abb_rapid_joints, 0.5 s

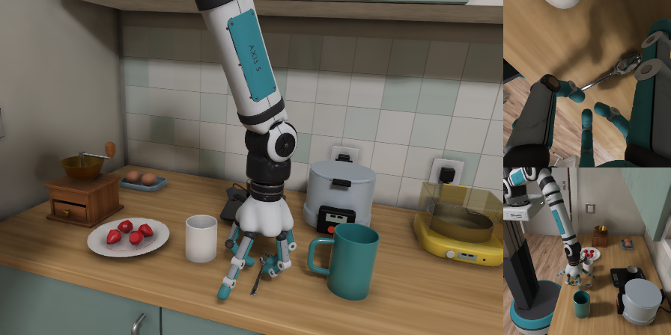R joints 39 60 93 1 26 49, 483 -340 943, 0 0 -100, 2 -100 0, 22, tips 0 -19 132, 112 -36 130, 11 15 132, -11 16 133, -112 -36 130. Torso joints 933. Camera -78 -456 1324, 92 24 -30, 27 -96 6
MoveAbsJ [38.9,60.4,93.1,0.7,26.5,49.3], vmax, fine, tool0;
g_MoveTo 22.2;
Set_thumb [0.0,-18.9,132.3];
Set_index [111.6,-36.2,130.4];
Set_middle [11.3,15.5,132.5];
Set_ring [-11.3,15.5,132.5];
Set_little [-111.5,-36.2,130.4];
Set_torso [932.5];

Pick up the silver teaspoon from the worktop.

MoveAbsJ [38.8,63.8,91.6,-0.2,24.3,50.7], vmax, fine, tool0;
g_MoveTo 22.7;
Set_thumb [0.0,-19.4,132.4];
Set_index [113.2,-36.4,128.7];
Set_middle [11.6,15.7,132.7];
Set_ring [-11.0,14.9,133.0];
Set_little [-113.2,-36.4,128.7];
